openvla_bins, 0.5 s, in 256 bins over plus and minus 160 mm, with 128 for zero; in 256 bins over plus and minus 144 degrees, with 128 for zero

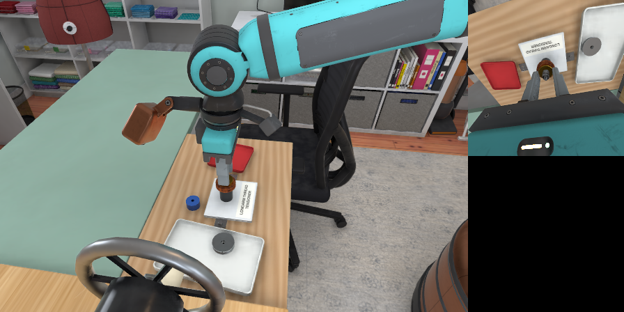R -17 32 597, 2 76 65, -16 65 -75, 26. Camera 1242, -2 -76 -65

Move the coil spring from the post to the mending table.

127 119 120 128 128 128 23
